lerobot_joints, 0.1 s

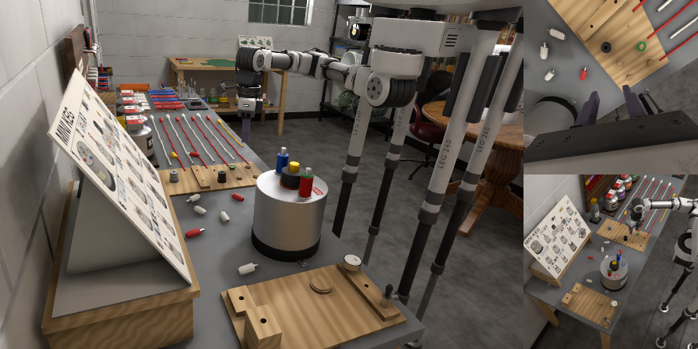R joints 105 90 -83 125 95 -95 60, 530 -266 175, 0 1 -100, -64 -77 -1, 43. Torso joints 655. Base. Camera 1104 533 518, -57 -70 -43, -80 60 7
{"j1.pos": 105.0, "j2.pos": 90.5, "j3.pos": -83.2, "j4.pos": 124.8, "j5.pos": 94.6, "j6.pos": -95.0, "j7.pos": 59.9, "grip.pos": 39, "t1.pos": 654.5, "forward.pos": 0.0, "left.pos": 0.0, "turn_left.pos": 0.0}

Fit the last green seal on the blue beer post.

{"j1.pos": 108.3, "j2.pos": 87.8, "j3.pos": -86.8, "j4.pos": 120.9, "j5.pos": 89.5, "j6.pos": -93.6, "j7.pos": 52.3, "grip.pos": 39, "t1.pos": 654.8, "forward.pos": -0.1, "left.pos": 0.1, "turn_left.pos": 0.0}
